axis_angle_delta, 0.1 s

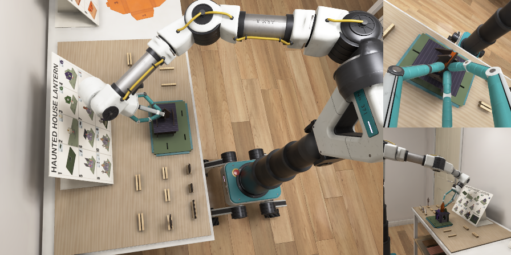R 510 -215 155, -66 -3 -75, -4 100 -1, 6, tips 0 -12 200, 8 4 199, -7 4 199. Base. Camera 573 191 1174, -16 -31 -94, -98 14 12

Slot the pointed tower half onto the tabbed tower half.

position: 0.9 0.1 0.9; rotation: 0.05 -0.75 0.66 0.1; gripper: 1.1; thumb: 0.0 -0.1 0.0; index: 0.2 0.1 0.0; middle: -0.3 0.1 0.0
base: 0.0 0.0 0.0
